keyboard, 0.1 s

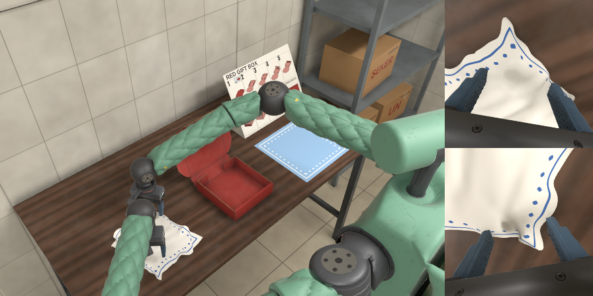R -267 1176 947, 0 100 0, -97 0 26, 70. L -244 1162 753, 0 100 -1, -100 0 -4, 80. Base. Camera 1214, 0 68 74, 100 0 0

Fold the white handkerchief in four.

R> w1 e4 x5 L> a9 r3 w5 x2
